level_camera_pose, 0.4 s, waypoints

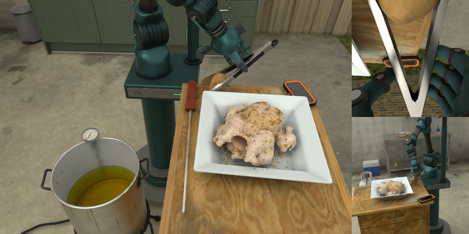R 207 542 863, 58 82 5, -8 0 100, 48, tips 0 -30 144, 35 41 147, 12 38 147, -12 35 146, -35 33 146. Camera 1534, -2 67 74, 100 3 0
R552635466558582505492500600048t500500500i500500500m500500500r500500500l500500500

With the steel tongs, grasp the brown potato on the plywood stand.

R551635466559580505492500600034t500523493i500491499m500491498r500490498l500491498
